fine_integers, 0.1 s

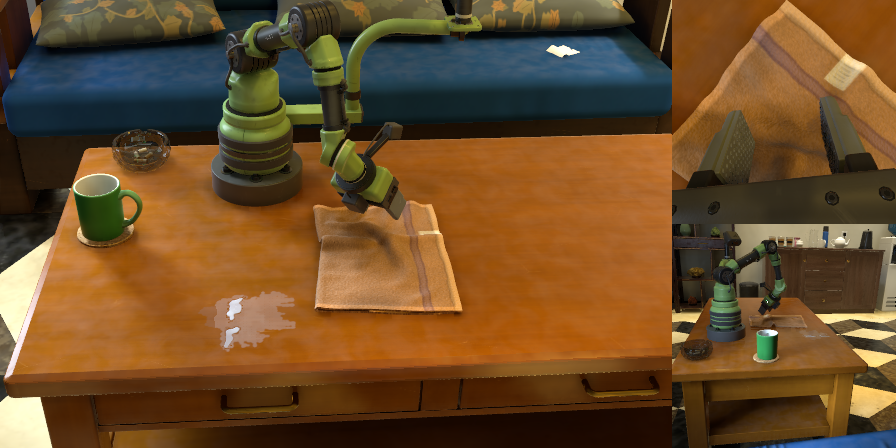R 200 219 70, -40 47 -78, 65 75 12, 56. Camera 1489 35 866, -84 7 -54, 7 100 1
20039,21936,6963,-8397,-23847,-4419,5646

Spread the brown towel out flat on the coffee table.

23614,21651,6656,-12808,-22193,-5793,5646
